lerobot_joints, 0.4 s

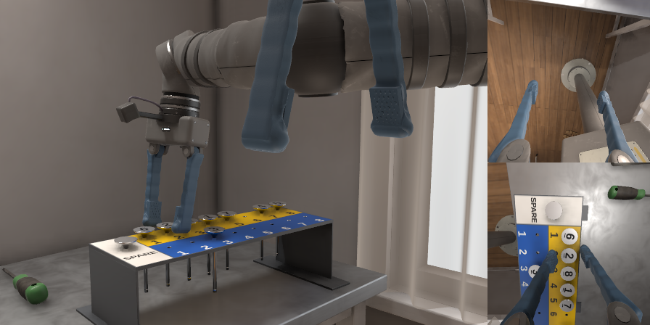R joints 86 -21 87 66 64 118 24, 663 -311 131, 6 19 -98, 95 -32 0, 49. L joints 113 26 -85 122 -100 112 -148, 338 43 308, 0 0 -100, -48 -88 0, 124. Camera 270 425 336, 34 -93 -14, -94 -34 0
{"right_j1.pos": 86.2, "right_j2.pos": -20.6, "right_j3.pos": 86.6, "right_j4.pos": 66.3, "right_j5.pos": 64.4, "right_j6.pos": 117.8, "right_j7.pos": 23.9, "right_grip.pos": 40, "left_j1.pos": 113.5, "left_j2.pos": 26.5, "left_j3.pos": -84.9, "left_j4.pos": 122.4, "left_j5.pos": -100.2, "left_j6.pos": 111.5, "left_j7.pos": -147.8, "left_grip.pos": 100}

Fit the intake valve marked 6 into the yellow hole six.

{"right_j1.pos": 87.7, "right_j2.pos": -20.7, "right_j3.pos": 86.6, "right_j4.pos": 66.5, "right_j5.pos": 62.5, "right_j6.pos": 119.3, "right_j7.pos": 23.0, "right_grip.pos": 40, "left_j1.pos": 113.5, "left_j2.pos": 26.5, "left_j3.pos": -84.9, "left_j4.pos": 122.5, "left_j5.pos": -100.2, "left_j6.pos": 111.5, "left_j7.pos": -147.7, "left_grip.pos": 100}
